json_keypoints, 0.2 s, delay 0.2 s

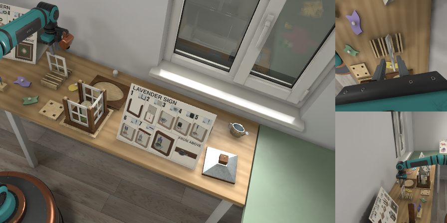R 769 22 945, 0 0 -100, 100 -7 0, 30. Base. Camera -260 -740 1953, 65 6 -76, 27 -95 15
{"arm": {"points": [769.1, 21.9, 1065.3, 744.2, 23.8, 945.4, 793.8, 20.1, 945.3]}, "base": [0.0, 0.0, 0.000]}

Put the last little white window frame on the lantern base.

{"arm": {"points": [768.7, 22.1, 1026.0, 744.0, 24.0, 906.0, 793.7, 20.4, 906.0]}, "base": [0.2, 0.0, 0.000]}
